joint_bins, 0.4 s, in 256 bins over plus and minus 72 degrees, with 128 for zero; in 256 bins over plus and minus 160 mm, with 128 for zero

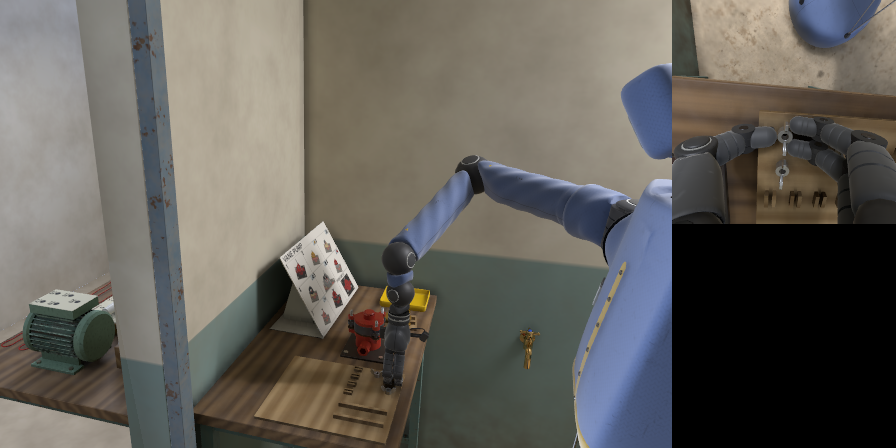R joints 95 46 -118 120 -64 -8 64, 609 -236 10, 0 5 -100, -12 99 5, 13, tips 0 -20 157, 15 16 160, -15 15 160. Torso joints 735. Base. Camera 295 1044 882, 35 -89 -30, -93 -37 1

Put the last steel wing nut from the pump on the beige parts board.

128 128 128 128 128 128 128 101 128 107 132 128 142 129 128 143 129 128 128 128 128
